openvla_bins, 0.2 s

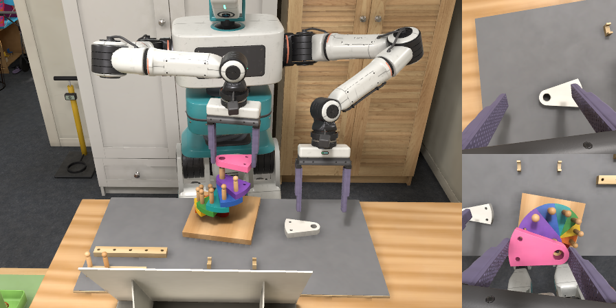R 7 15 1224, 0 84 54, -98 -9 15, 96. L 240 140 1239, 0 98 22, -100 -1 4, 108. Base. Camera 1681, -1 -85 -53

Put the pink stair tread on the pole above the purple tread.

128 137 134 128 128 128 171 128 128 128 128 128 128 215 128 128 128
